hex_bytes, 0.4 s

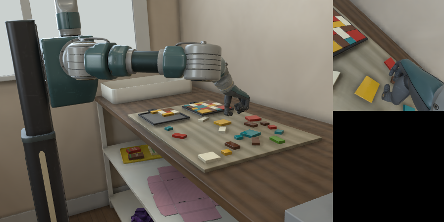R 250 353 1200, -1 100 1, 86 0 50, 15, tips 17 26 106, 17 68 108, 6 44 74, -10 40 66, -21 39 60. Base. Camera 400, -2 25 97, 100 7 0

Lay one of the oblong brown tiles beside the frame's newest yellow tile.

5D79328BA7EC7E67C1D7B800800800800800800800800800800800800800800800800800800
